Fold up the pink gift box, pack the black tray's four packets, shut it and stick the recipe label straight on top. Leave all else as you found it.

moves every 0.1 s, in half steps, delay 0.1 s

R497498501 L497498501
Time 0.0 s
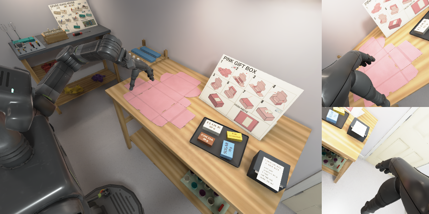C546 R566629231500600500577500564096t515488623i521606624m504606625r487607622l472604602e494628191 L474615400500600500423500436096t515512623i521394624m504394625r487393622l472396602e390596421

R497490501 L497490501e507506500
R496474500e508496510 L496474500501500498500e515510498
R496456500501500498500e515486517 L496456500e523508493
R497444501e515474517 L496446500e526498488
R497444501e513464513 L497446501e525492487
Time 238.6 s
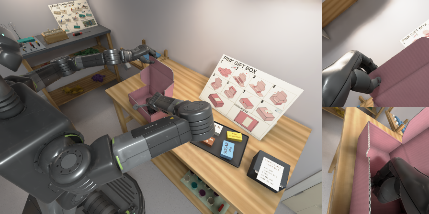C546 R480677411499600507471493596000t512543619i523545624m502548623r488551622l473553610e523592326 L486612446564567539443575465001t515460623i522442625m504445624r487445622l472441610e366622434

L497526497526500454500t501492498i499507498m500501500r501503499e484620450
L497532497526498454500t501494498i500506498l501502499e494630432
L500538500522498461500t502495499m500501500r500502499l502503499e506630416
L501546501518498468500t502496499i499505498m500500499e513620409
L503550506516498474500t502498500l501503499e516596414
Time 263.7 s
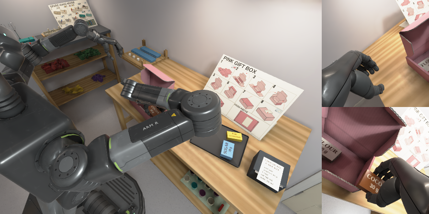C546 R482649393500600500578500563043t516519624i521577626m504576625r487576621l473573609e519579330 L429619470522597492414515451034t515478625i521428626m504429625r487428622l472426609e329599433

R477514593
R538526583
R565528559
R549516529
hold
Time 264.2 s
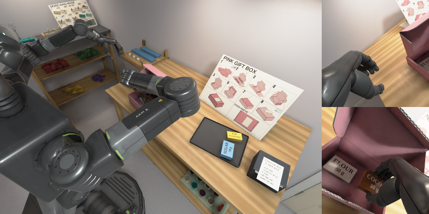C546 R484654414500600499578501563043t516519624i521576626m504576625r487576622l473573609e514584339 L429619470522597492414515451034t515478625i521428626m504429625r487428622l472426609e329598433

hold
hold
hold
hold
R504498496
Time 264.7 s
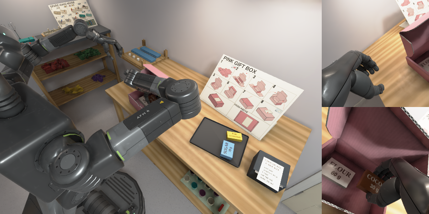C546 R484654414500600500578500563043t516519624i521576626m504576625r487576622l473573609e514584339 L429619470522597492414515451034t515478625i521428626m504429625r487428622l472426609e329598433

R504498496
hold
hold
R506536500e496518510
R509574502e498536511
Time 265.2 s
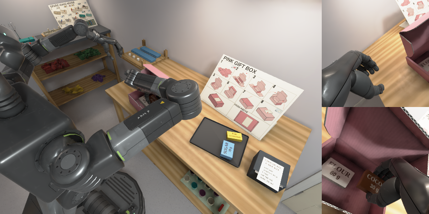C546 R485654414500600500578500563043t516519624i521576626m504576625r487576622l473573609e514585339 L429619470522597492414515451034t515478625i521428626m504429625r487428622l472426609e329599433

R509594502e495554517
R507580504e495548512
R504562498e495538512
R501534499
R500518497
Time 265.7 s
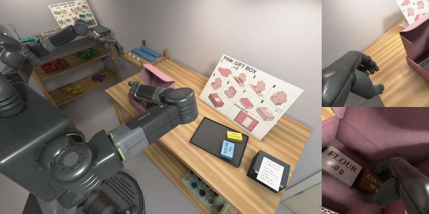C546 R487674415500600500578500563043t515519624i521576626m504576625r487576622l473573609e513595342 L429619470522597492414515451034t515478625i521428626m504429625r487428622l472426609e329599433

hold
R500500497
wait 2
Rt500509498i500496499m500497499r500499500
Rt500499500i500499500m500499500r500499500
Ri500501500m500501500r500501500l500501500
Rt500499500i500502500m500502500r500502500l500502500
Rt500499500i500502500m500503500r500503500l500503500
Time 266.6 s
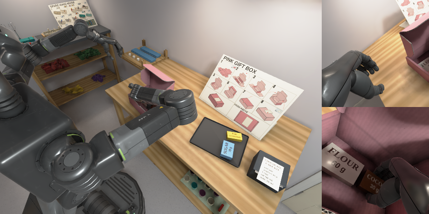C546 R487675415500600500578500563047t515516624i521579626m504578625r487578622l473575609e513595342 L429619470522597492414515451034t515478625i521428626m504429625r487428622l472426609e329599433

Rt500498500i500503500m500503500r500503500l500504500
Rt500492500i500507500m500507500r500507500l500509500
Rt500493500i500505500m500504500r500505500
hold
Rl500504500
R500468497
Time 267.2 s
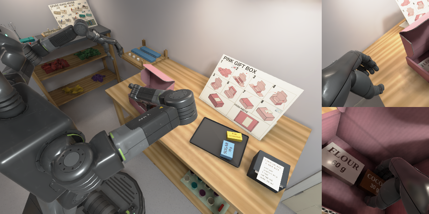C546 R487675415500600500578500563060t515509624i521584626m504584625r487584622l473584609e513595342 L429619470522597492414515451034t515478625i521428626m504429625r487428622l472426609e329599433

R498418496
R487384488e505430483
R466388469
R452412448
R454444426
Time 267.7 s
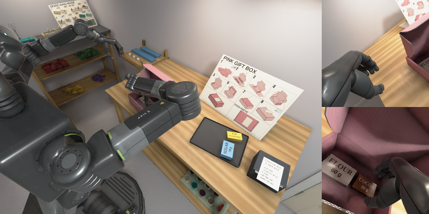C546 R482655411500600500578500563061t515509624i521584626m504584625r487584622l473587609e514582338 L429618470522597492414516451034t515478625i521428626m504429625r487428622l472426609e329598433

R486468409e526476454
R536484398e546482414
R576494390e558492380
R590498390e557506360
R599498412500492500500e547510348
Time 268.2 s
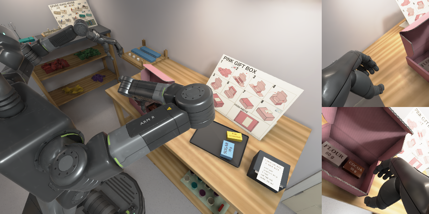C546 R487649388500600500578500563061t515509624i521584626m504584625r487584622l473587609e525579315 L429619470522597492414515451034t515478625i521428626m504429625r487428622l472426609e329599433

R615502448500480500500e532522353
R631508476497470500500e519528363
R638506488499468499500e507524382
R638510488500466500500e499524407
R638508488501468499500e495518428
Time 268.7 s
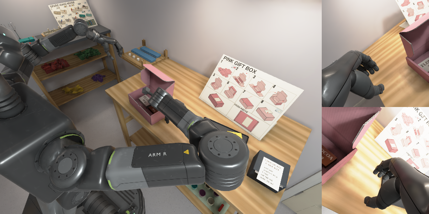C546 R518650378500600499563500577061t515509624i521584626m504584625r487584622l473587609e529585284 L429619470522597492414515451034t515478625i521428626m504429625r487428622l472426609e329599433

R637508490501468499500
R637508490501466499500
R637508487500466500500
R638506488501466499500
R634506490501468499500
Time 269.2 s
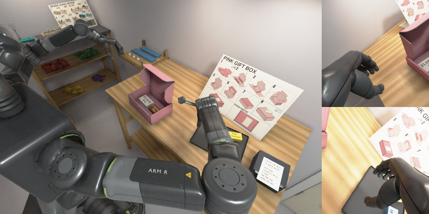C546 R552653375499600499539501592061t515509624i521584626m504584625r487584622l473587609e529589278 L429619470522597492414515451034t515478625i521428626m504429625r487428622l472426609e329599433

R627506491501468499500
R621512486500472497500
R615532472500482497500
R599542463
R558530472501498499500
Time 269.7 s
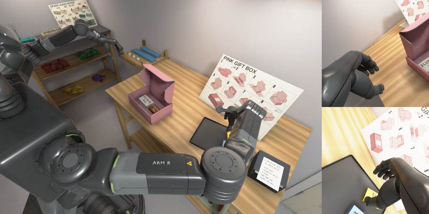C546 R583658371499600499519501598061t515509624i521584626m504584625r487584622l473587609e531598292 L429619470522597492414515451034t515478625i521428626m504429625r487428622l472426609e329599433

R521508489
hold
hold
hold
hold
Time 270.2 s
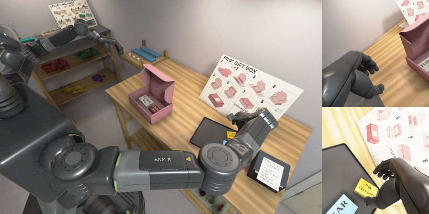C546 R588661369500600500518500598061t515509624i521584626m504584625r487584622l473587609e531599293 L429619470522597492414515451034t515478625i521428626m504429625r487428622l472426609e329598433

hold
R496496502
hold
hold
hold
R500510497500502500500t500504500i500497500m500497500r500497500l500496500e500498506
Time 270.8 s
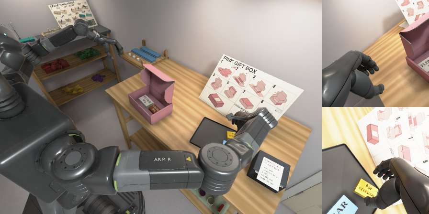C546 R588661369500600500518500598061t515509624i521584626m504584625r487584622l473587609e531599293 L429619470522597492414515451034t515478625i521428626m504429625r487428622l472426609e329599433

R500522497500504500500i500499500m500499500
R500528497500506500500t500510500i500496500m500498500
R498530496t499501500i500499500
R499532499t500506500i500496500m500497500
R499534499t500497500i500499500m500499500
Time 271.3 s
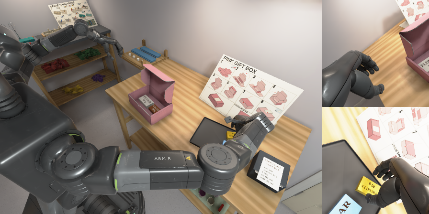C546 R589668369500600500521500598051t515515625i521581626m504581625r487582622l473583609e530601294 L429619470522597492414515451034t515478625i521428626m504429625r487428622l472426609e329598433

R497534500
R499532499i500501500
R497520500
hold
hold
